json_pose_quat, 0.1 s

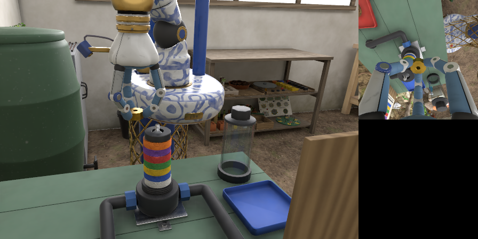R 464 -171 202, 0 -1 -100, -68 74 -1, 26, tips 0 -21 146, 18 10 145, -18 11 146. Base. Camera 978 -230 386, -89 26 -37, 27 96 3
{"arm": {"position": [0.464, -0.171, 0.202], "rotation": [0.005, 0.362, -0.932, 0.005], "gripper": 0.026, "thumb": [0.000, -0.021, 0.146], "index": [0.018, 0.010, 0.145], "middle": [-0.018, 0.011, 0.146]}, "base": [0.000, 0.000, 0.000]}

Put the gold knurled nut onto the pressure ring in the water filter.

{"arm": {"position": [0.495, -0.149, 0.225], "rotation": [0.004, 0.534, -0.846, 0.006], "gripper": 0.011, "thumb": [0.000, -0.002, 0.137], "index": [-0.005, -0.003, 0.131], "middle": [0.005, -0.004, 0.131]}}
